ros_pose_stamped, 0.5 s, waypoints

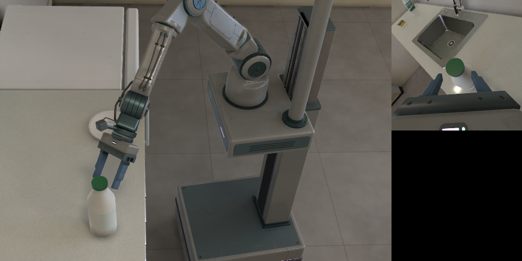R 591 416 207, 44 56 -70, 58 -77 -25, 70. Camera 640 1513 1545, -18 -67 -72, -98 20 6
pose: {position: {x: 0.5910, y: 0.4162, z: 0.2067}, orientation: {x: -0.889, y: -0.246, z: -0.313, w: 0.228}}
gripper: {position: 0.0700}

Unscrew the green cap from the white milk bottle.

pose: {position: {x: 0.5906, y: 0.4172, z: 0.2062}, orientation: {x: -0.888, y: -0.247, z: -0.312, w: 0.231}}
